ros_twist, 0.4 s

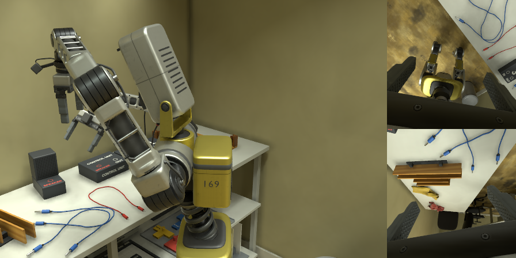R 454 -286 1094, 42 50 -75, -89 40 -23, 110. L 341 18 1321, 0 0 -100, 0 -100 0, 110. Base. Camera -96 1096 1688, 7 -93 -35, -100 -8 0

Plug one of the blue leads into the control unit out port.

right_twist: {linear: {x: 0.006, y: 0.007, z: 0.004}, angular: {x: 0.00, y: -0.02, z: -0.02}}
right_gripper: {position: 0.110}
left_twist: {linear: {x: 0.000, y: 0.000, z: 0.001}, angular: {x: 0.00, y: 0.00, z: 0.00}}
left_gripper: {position: 0.110}
cmd_vel: {linear: {x: 0.000, y: 0.000}, angular: {z: 0.000}}
